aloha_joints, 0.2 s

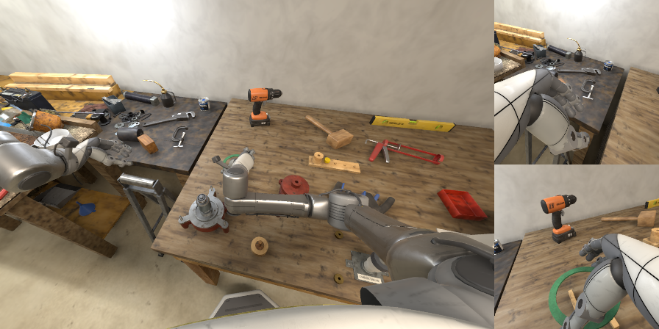R joints 38 23 -70 103 -17 -92 144, 645 -22 124, 61 36 -71, 59 -80 9, 104, tips 9 -12 132, 25 124 128, 6 125 128, -12 116 130. L joints 31 90 -38 117 -121 34 -88, 580 322 265, 27 -58 -77, -91 -42 0, 34, tips 14 -26 134, 26 -76 135, 7 -76 136, -11 -43 71. Torso joints 894. Base. Camera 133 -8 690, 65 -9 -76, -14 -99 0
[0.543, 1.572, -0.667, 2.040, -2.112, 0.596, -1.544, 0.33, 0.014, -0.026, 0.134, 0.026, -0.076, 0.135, 0.007, -0.076, 0.136, -0.011, -0.043, 0.071, 0.666, 0.396, -1.214, 1.792, -0.291, -1.613, 2.520, 1.00, 0.009, -0.012, 0.132, 0.025, 0.124, 0.128, 0.006, 0.125, 0.128, -0.012, 0.116, 0.130, 0.894, 0.000, 0.000, 0.000]

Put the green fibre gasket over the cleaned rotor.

[0.542, 1.571, -0.667, 2.040, -2.113, 0.597, -1.543, 0.32, 0.014, -0.026, 0.134, 0.026, -0.076, 0.136, 0.007, -0.076, 0.136, -0.011, -0.044, 0.070, 0.695, 0.408, -1.197, 1.908, -0.257, -1.677, 2.451, 1.00, 0.009, -0.010, 0.133, 0.025, 0.124, 0.128, 0.006, 0.125, 0.128, -0.011, 0.113, 0.131, 0.895, 0.000, 0.000, 0.000]
